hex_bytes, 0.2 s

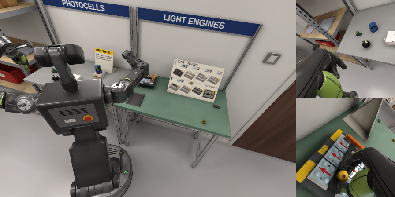R -51 790 1129, 0 100 1, 99 0 -17, 19, tips 15 31 124, 24 66 125, 6 65 125, -10 40 58, -21 40 53. L -753 537 791, 0 100 0, 53 -1 -85, 36, tips 15 -12 124, 15 -82 125, 6 -43 74, -10 -40 66, -22 -39 59. Base. Camera 870, 4 70 71, 100 -5 0

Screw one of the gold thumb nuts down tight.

7F57F68077F47FDB55F428008008008008008008008008008008008008008008008008008008008008009FD800800800800800800800800800800800800800800800800800800
